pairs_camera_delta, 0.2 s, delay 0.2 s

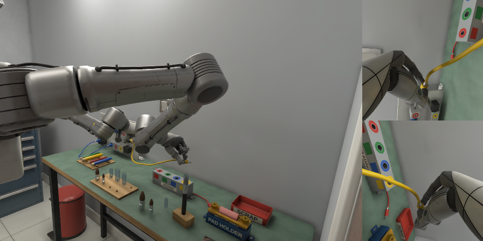R 18 173 888, 60 80 -3, 34 -22 92, 2, tips 17 37 122, 19 62 124, 7 49 67, -11 47 60. L -256 108 1095, -35 57 74, -87 9 -49, 2, tips 17 -37 122, 20 -62 123, 7 -49 68, -11 -47 60. Base. Camera 567, 6 -97 -22

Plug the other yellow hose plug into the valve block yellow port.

R: position x=-42 y=-24 z=+21 rotation rx=+0.3 ry=-17.4 rz=-3.4 grip=-2 thumb thumb_x=+3 thumb_y=+28 thumb_z=-14 index index_x=+6 index_y=-26 index_z=-18 middle middle_x=+0 middle_y=+0 middle_z=-1 ring ring_x=+0 ring_y=-1 ring_z=-1 | L: position x=-6 y=-16 z=-7 rotation rx=-1.0 ry=+15.4 rz=+4.1 grip=-2 thumb thumb_x=+3 thumb_y=-26 thumb_z=-12 index index_x=+5 index_y=+23 index_z=-14 middle middle_x=+0 middle_y=+0 middle_z=+0 ring ring_x=+0 ring_y=+1 ring_z=+0 | base forward=+0 left=+0 turn_left=+0.0
